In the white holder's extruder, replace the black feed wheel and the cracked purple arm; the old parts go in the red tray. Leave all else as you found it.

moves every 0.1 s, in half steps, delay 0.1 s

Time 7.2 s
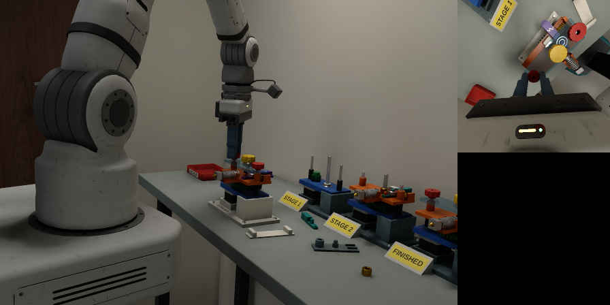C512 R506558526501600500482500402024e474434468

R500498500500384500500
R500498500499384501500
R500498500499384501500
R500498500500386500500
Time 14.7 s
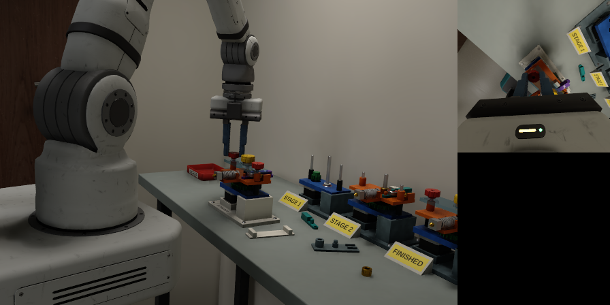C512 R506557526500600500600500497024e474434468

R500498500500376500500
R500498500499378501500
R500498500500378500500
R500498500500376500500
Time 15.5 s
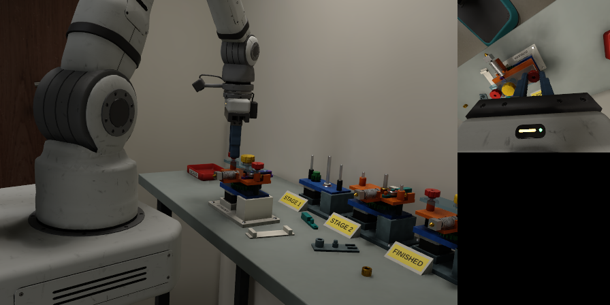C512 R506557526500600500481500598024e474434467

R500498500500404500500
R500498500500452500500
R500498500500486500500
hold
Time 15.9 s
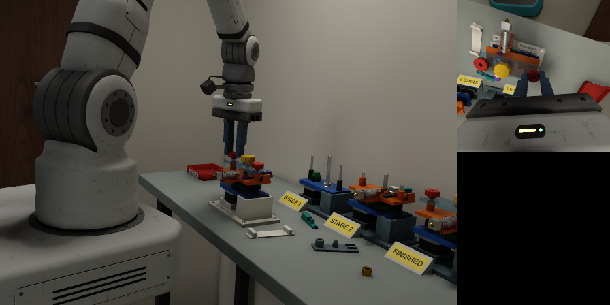C512 R506557526500600500425500566024e474434467

hold
R500498500499500499510
R500498500499500499508
hold
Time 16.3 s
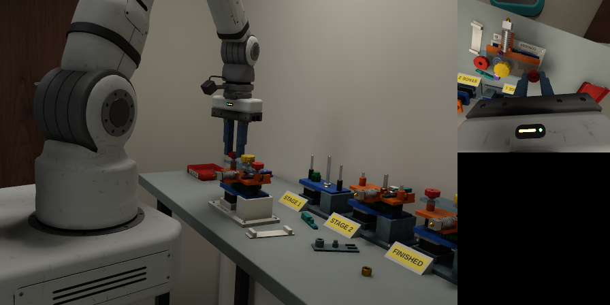C512 R506557526500600500424500565026e474434467

R499500499
R499500499500528500500
R499500499500574500500
R500500500500610500500
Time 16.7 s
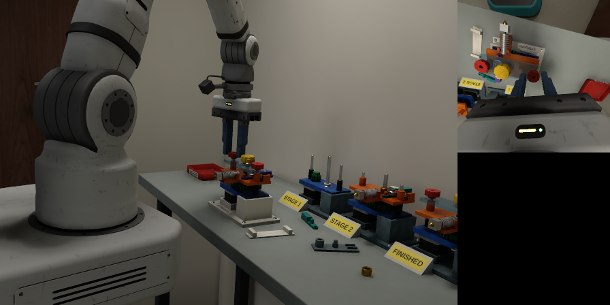C512 R506557526501600500434500575032e474434467

R500500500500622500500
R500500500499624499500
R500500500499622499500
R500500500500622500500
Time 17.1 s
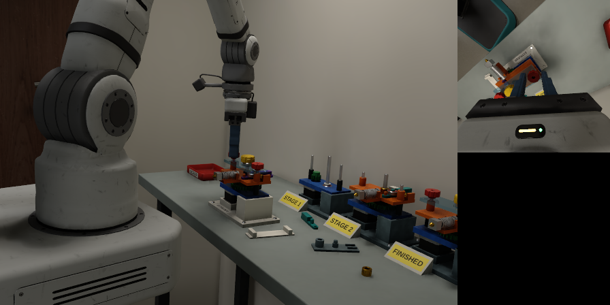C512 R506557526500600500516500599032e474434467

R500500500500624500500
R500498500499624499500
R500498500499624499500
R500500500500624500500
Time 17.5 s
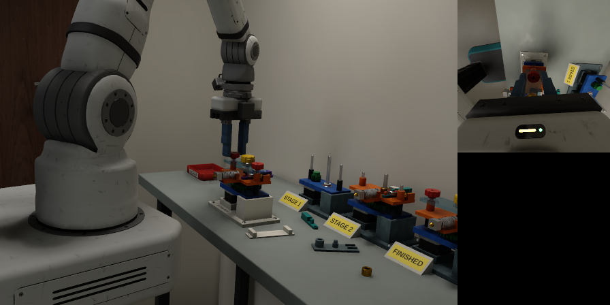C512 R506557526500600500587500550032e474434468

R501500499500624500500
R500500500499622499500
R500500500499622499500
R499500499500624500500
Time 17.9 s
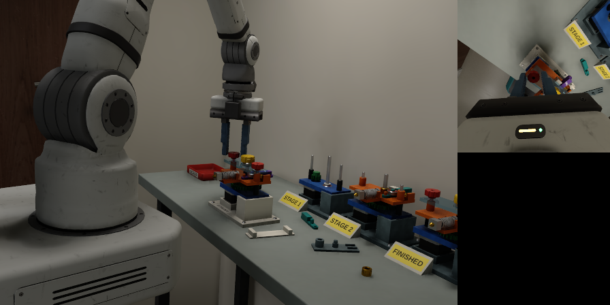C512 R506557526500600500593500464032e474434468

R499500499500624500500
R500498500499624499500
R500500500499622499500
R500500500500622497500
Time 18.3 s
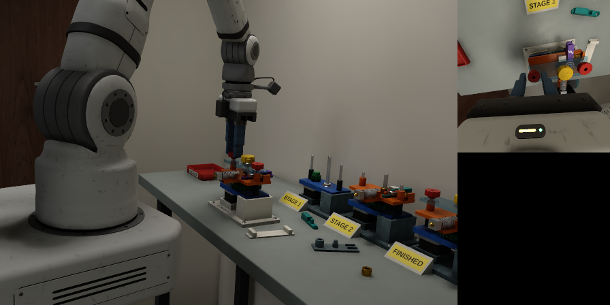C512 R506557526500600500529500404032e474434468

R500500500501624499500
R500498500500624500500
R500500500500624500500
R500500500499596499468
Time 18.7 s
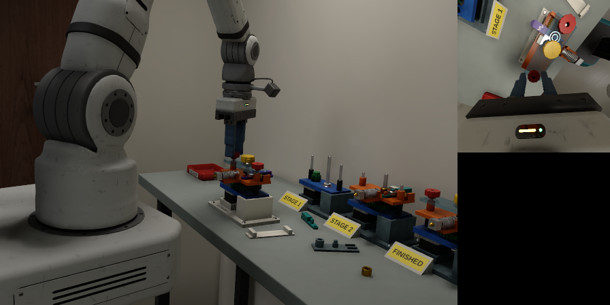C512 R506557526500600500444500417032e474434467

R500500500500548500500
R500500500500514500500
R500500500
hold
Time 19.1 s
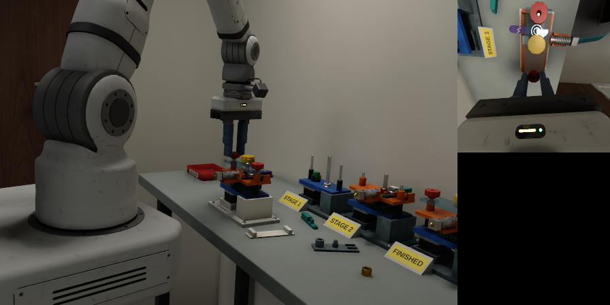C512 R506557526500600500420500440024e474434468

hold
R500500500500472500500
R500500500500424500500
R500500500500390500500
R500500500501380501500
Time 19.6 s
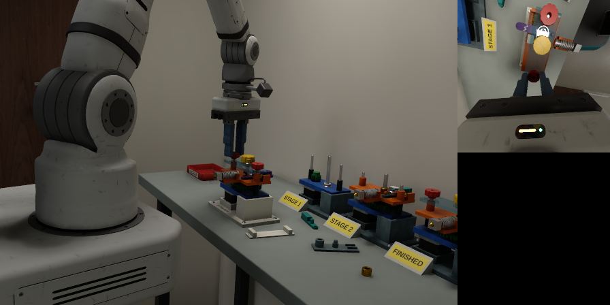C512 R506557526501600500437500422024e474434468

R500500500501378501500
R500500500501376501500
R500500500500376500500
R500500500501376501500
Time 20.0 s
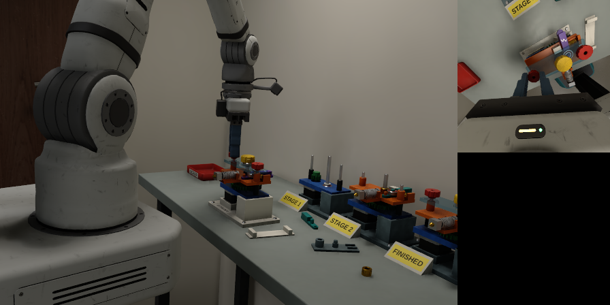C512 R506557526501600500520500402024e474434467

R500498500500376503500
R500500500500376503500
R500500500501378501500
R500500500501378501500
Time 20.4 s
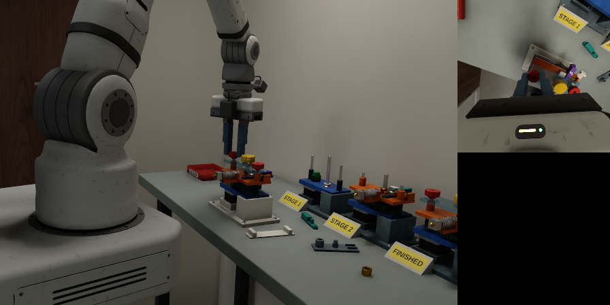C512 R506557526500600500589500455024e474434467

R499500501500376500500
R499500501500376500500
R500500500501376501500
R500498500500376503500
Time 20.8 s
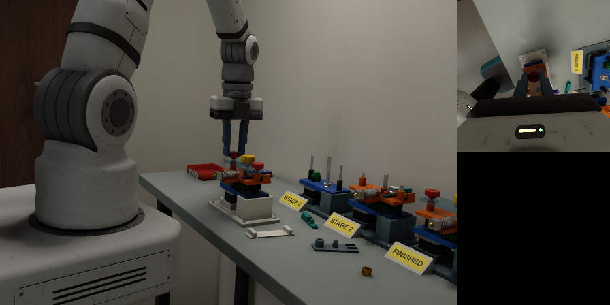C512 R506557526501600500591499541024e474434467

R500498500499376501500
R499500501500378500500
R499500501500378500500
R500498500499376501500
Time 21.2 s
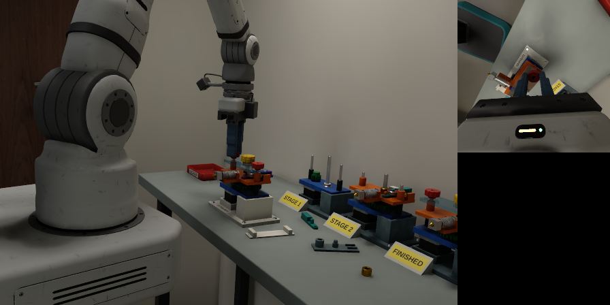C512 R506557526501600500525500597024e474434467

R500498500499376501500
R500498500501376501500
R499498499500404500500
R500498500500450500500
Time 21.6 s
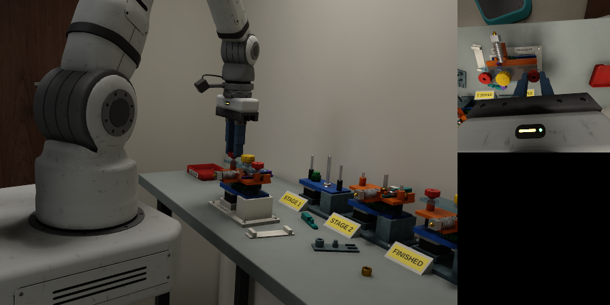C512 R506557526500600500440500580024e474434467

hold
hold
hold
R500498500500500500510
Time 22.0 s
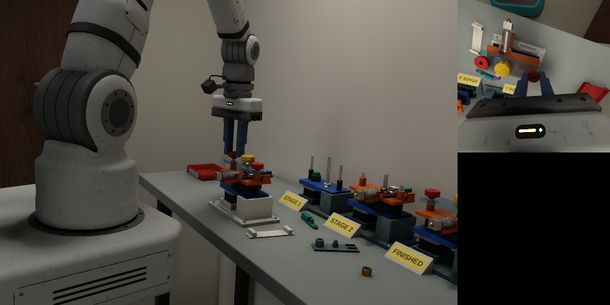C512 R506557526500600500424500565024e474434467

R500498500500500500508
hold
hold
R499502499500528500500
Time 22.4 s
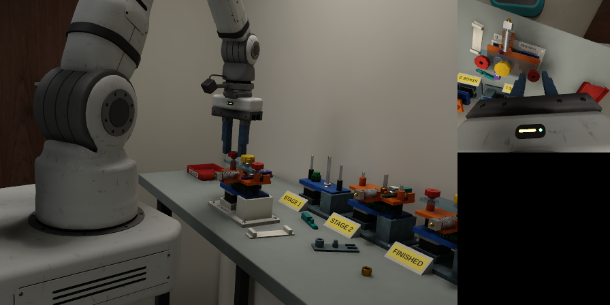C512 R506556526500600500424500565032e474434467

R499500499499574499500
R500500500499610499500
R500500500499622499500
R500500500500624500500
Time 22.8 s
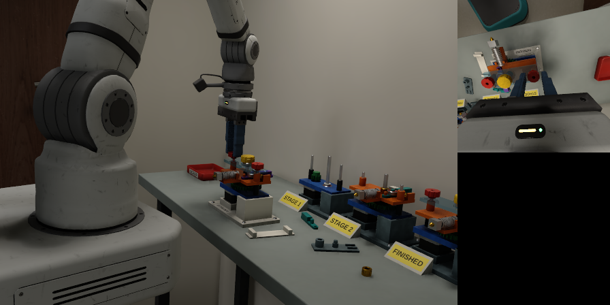C512 R506557526500600500471500596032e474434467

R500500500501622499500
R500500500500622497500
R500500500499624499500
R500500500500624500500
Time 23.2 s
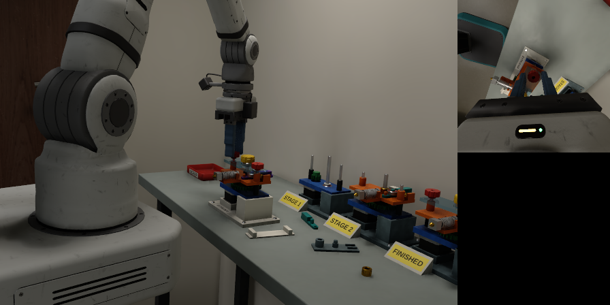C512 R506557526501600500557500582032e474434467

R500500500500624500500
R500500500500624500500
R500500500499622499500
R500500500499622499500
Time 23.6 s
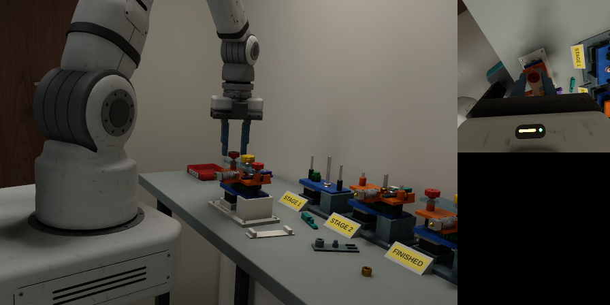C512 R506557526500600500600500507032e474434467

R500500500500624500500
R500500500500624500500
R499500499500624500500
R500500500499622499500
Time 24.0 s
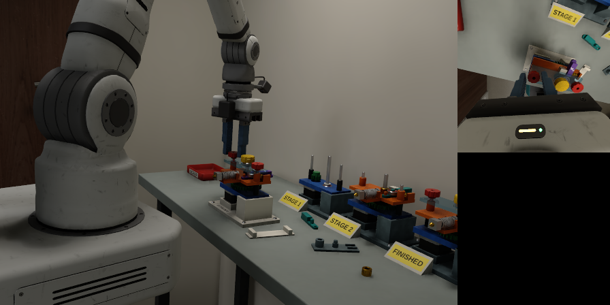C512 R506557526500600500568500427032e474434468

R500498500499622499500
R500500500501624499500
R499500499501624499500
R499500499500624500500
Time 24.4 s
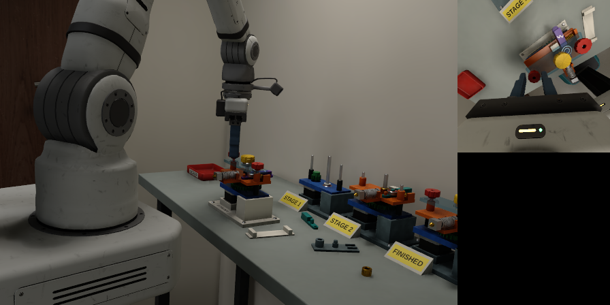C512 R506557526500600500474500403032e474434467

R500500500500624500500
R501500501499596499468
R500498500499548499500
R500500500500514500500
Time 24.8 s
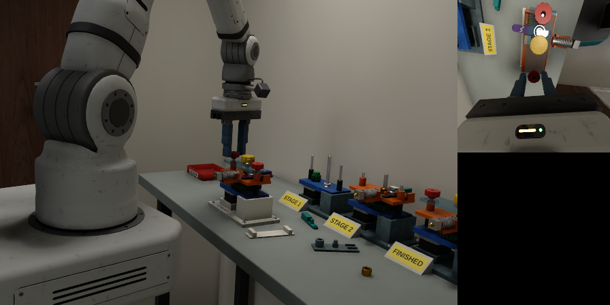C512 R506557526500600500421500438032e474434468

hold
R500500500
hold
R500500500500472500500
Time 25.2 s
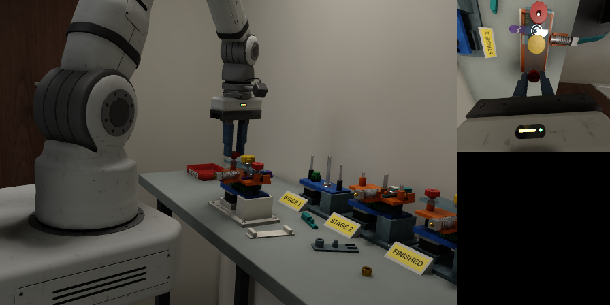C512 R506557526500600500420500440024e474434467

R500500500500424500500
R500500500501390501500
R500500500501380501500
R500500500500378500500
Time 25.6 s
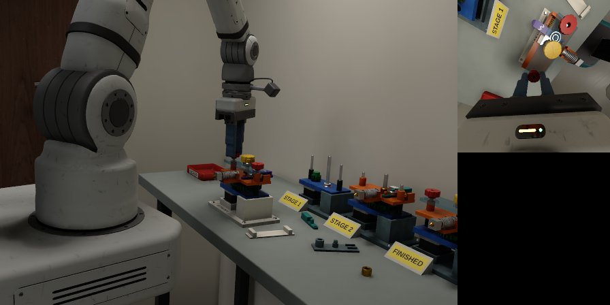C512 R506557526500600500465500406024e474434467

R500500500500376500500
R500500500500376503500
R500500500500376503500
R500500500500376500500
